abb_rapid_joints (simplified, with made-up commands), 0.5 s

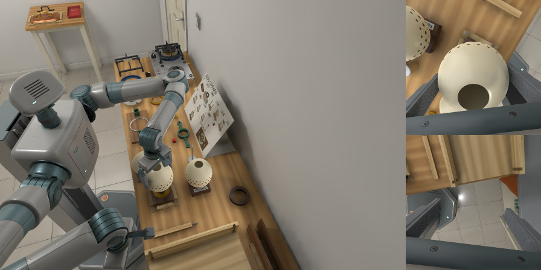R joints -6 118 23 121 -58 88 -142, 409 -429 324, 0 0 -100, 0 -100 0, 128. L joints 100 9 -87 115 101 -90 -111, 431 -56 197, 0 0 -100, -61 -79 0, 127. Torso joints 677. Base. Camera 619 -641 1166, 0 65 -76, 100 2 2
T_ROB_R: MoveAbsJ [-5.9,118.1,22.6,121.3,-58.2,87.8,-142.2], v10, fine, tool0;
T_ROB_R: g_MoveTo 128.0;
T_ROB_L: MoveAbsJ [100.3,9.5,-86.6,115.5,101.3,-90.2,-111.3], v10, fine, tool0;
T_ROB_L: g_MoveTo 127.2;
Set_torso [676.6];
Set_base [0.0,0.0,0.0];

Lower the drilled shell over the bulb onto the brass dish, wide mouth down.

T_ROB_R: MoveAbsJ [-5.9,118.0,22.6,121.4,-58.3,87.8,-142.1], v10, fine, tool0;
T_ROB_L: MoveAbsJ [96.1,9.4,-90.5,116.8,95.4,-87.6,-110.3], v100, fine, tool0;
T_ROB_L: g_MoveTo 121.0;
Set_base [0.0,-0.1,0.0];
